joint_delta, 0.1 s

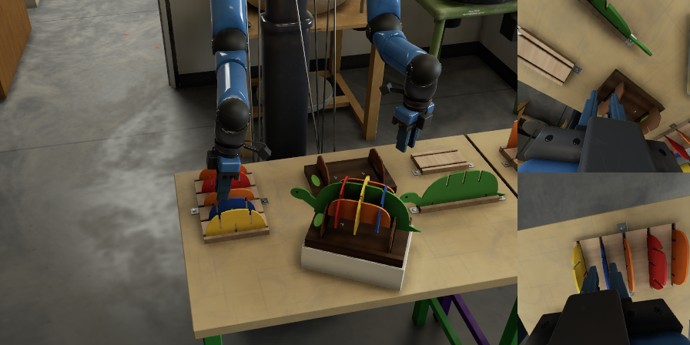R joints 8 22 72 -10 -93 82, 568 -322 101, 0 -18 -98, -100 0 0, 22. L joints -4 18 86 3 -108 32, 527 171 141, -7 -4 -100, 45 -89 0, 22. Torso joints 832. Base. Camera 1673 -421 1017, -78 14 -61, 19 98 -2

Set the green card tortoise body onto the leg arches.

R500499501500499500500 L558555414528518630500 B500500500
